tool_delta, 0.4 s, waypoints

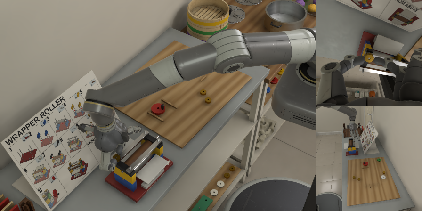R -158 1257 989, 10 99 6, 36 -9 93, 24, tips 0 -25 158, 30 122 159, 0 22 160, -30 124 157. Base. Camera 1397, -1 71 70, 100 2 0

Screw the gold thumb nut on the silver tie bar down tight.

R499502501500500510493t500502499i500502498m500496500r500500500 B500500500
